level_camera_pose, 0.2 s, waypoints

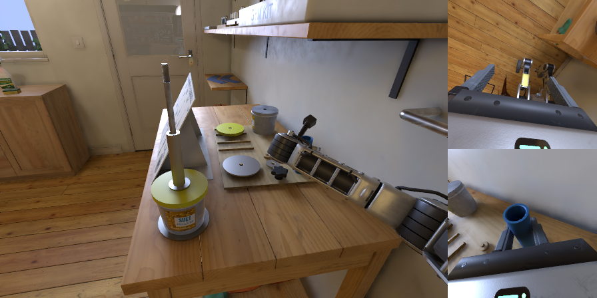R 258 332 591, 56 43 71, 78 0 -62, 35. L -305 198 88, 0 100 0, 92 0 40, 110. Base. Camera 418, 0 48 88, 100 0 0
R565583398556543571578500438035 L424549272500600500592500540110 B500500500

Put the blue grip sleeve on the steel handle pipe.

R565583398555543572579500439000 B501500500
